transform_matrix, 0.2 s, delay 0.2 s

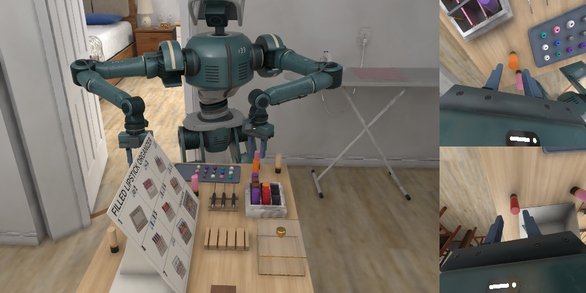R 354 -397 114, 17 -3 -98, 22 97 0, 42. L 377 32 107, -1 0 -100, -85 -53 0, 42. Base. Camera 1500 -453 736, -86 26 -44, 30 96 -1
right matrix: -0.960 0.223 0.169 0.354 0.220 0.975 -0.035 -0.397 -0.173 0.004 -0.985 0.114; gripper: 0.042
left matrix: 0.534 -0.845 -0.006 0.377 -0.845 -0.534 0.001 0.032 -0.004 0.004 -1.000 0.107; gripper: 0.042
base: 0.000 0.000 0.000

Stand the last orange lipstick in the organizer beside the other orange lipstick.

right matrix: -0.960 0.223 0.169 0.354 0.220 0.975 -0.035 -0.398 -0.173 0.004 -0.985 0.114
left matrix: 0.533 -0.846 -0.006 0.377 -0.846 -0.533 0.001 0.031 -0.004 0.004 -1.000 0.073; gripper: 0.032
